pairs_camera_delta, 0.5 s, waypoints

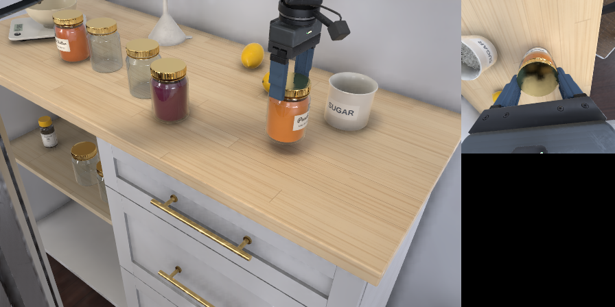R 109 -129 825, -3 80 59, -63 45 -64, 71. Camera 524, 3 -80 -60

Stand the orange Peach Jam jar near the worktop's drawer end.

position x=+40 y=+49 z=-63 rotation rx=-1.4 ry=+33.9 rz=+25.1 grip=-10
